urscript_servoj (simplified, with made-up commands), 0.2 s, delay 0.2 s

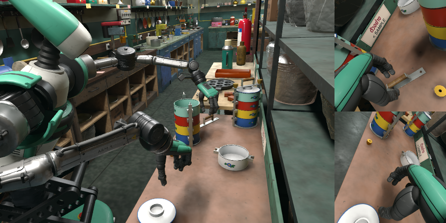R joints 131 89 -111 126 98 -51 -16, 492 -252 90, 0 1 -100, 66 75 1, 60, tips 15 9 125, 23 84 125, 6 84 125, -10 40 66, -22 39 60. L joints -61 143 68 54 134 -53 -54, 735 227 62, 0 2 -100, -55 84 2, 32, tips 15 -23 124, 24 -70 125, 7 -71 125, -10 -40 66, -21 -39 60. Torso joints 67. Base. Camera 433 -803 507, 10 92 -38, 99 -13 -6
right: servoj([2.2908, 1.5612, -1.9398, 2.1987, 1.7101, -0.8922, -0.2766])
right: rq_move(96)
right: set_thumb([0.015, 0.009, 0.125])
right: set_index([0.023, 0.084, 0.125])
right: set_middle([0.006, 0.084, 0.125])
right: set_ring([-0.010, 0.040, 0.066])
right: set_little([-0.022, 0.039, 0.060])
left: servoj([-1.0586, 2.5003, 1.1909, 0.9433, 2.3342, -0.9320, -0.9499])
left: rq_move(169)
left: set_thumb([0.015, -0.023, 0.124])
left: set_index([0.024, -0.070, 0.125])
left: set_middle([0.007, -0.071, 0.125])
left: set_ring([-0.010, -0.040, 0.066])
left: set_little([-0.021, -0.039, 0.060])
set_torso([0.067])
set_base([0.000, 0.000, 0.0000])

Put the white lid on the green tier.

right: servoj([2.3002, 1.7723, -2.0293, 2.1983, 1.8551, -0.9822, -0.7237])
right: rq_move(95)
right: set_middle([0.006, 0.085, 0.125])
right: set_little([-0.021, 0.039, 0.060])
left: servoj([-1.0558, 2.4996, 1.1906, 0.9447, 2.3330, -0.9326, -0.9485])
left: set_index([0.024, -0.070, 0.126])
set_base([0.000, 0.000, 0.0002])
